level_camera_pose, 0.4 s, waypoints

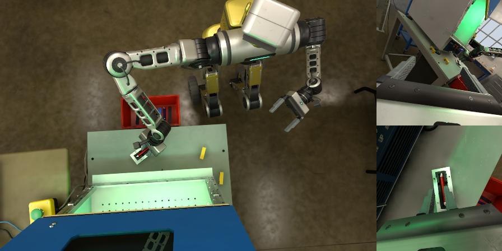R -167 1226 59, -38 86 -34, -66 0 75, 23. L 412 1170 189, -71 7 -70, -66 -42 63, 110. Base. Camera 1284, 1 99 14, 100 -1 0
R458807265462586466434500575023 L603792297429507430434458563110 B500500500

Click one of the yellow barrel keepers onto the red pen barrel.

R471805264473587458416500554023
